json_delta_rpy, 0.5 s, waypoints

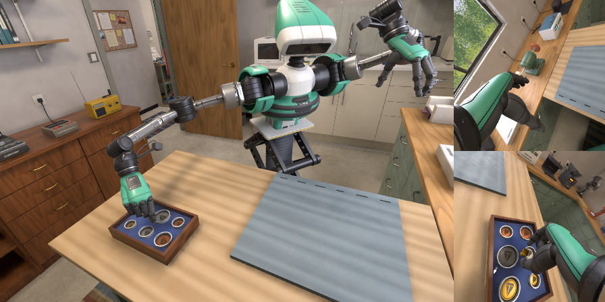R 340 -720 77, 2 3 -100, 99 11 2, 21, tips 15 22 124, 15 71 125, 7 44 66, -10 40 59, -22 41 53. L 493 27 363, 0 0 -100, -100 0 0, 96, tips 15 12 123, 21 -106 124, 4 -106 125, -13 -107 122, -28 -104 102. Base. Camera 905 -671 564, -81 31 -49, 39 92 -8

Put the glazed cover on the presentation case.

{"right": {"position": {"x": -13.5, "y": 29.8, "z": 78.1}, "rotation": {"roll": 0.0, "pitch": 0.1, "yaw": 0.0}, "grip": 0.26, "thumb": {"thumb_x": 0.0, "thumb_y": -2.0, "thumb_z": 0.0}, "index": {"index_x": 0.0, "index_y": 4.0, "index_z": 0.0}, "middle": {"middle_x": 0.0, "middle_y": -0.3, "middle_z": 7.9}, "ring": {"ring_x": 0.0, "ring_y": 0.9, "ring_z": 6.0}, "little": {"little_x": 0.7, "little_y": -1.3, "little_z": 5.5}}, "left": {"position": {"x": -0.1, "y": 0.3, "z": 0.1}}, "base": {"forward": 0.0, "left": 0.1, "turn_left": 0.0}}
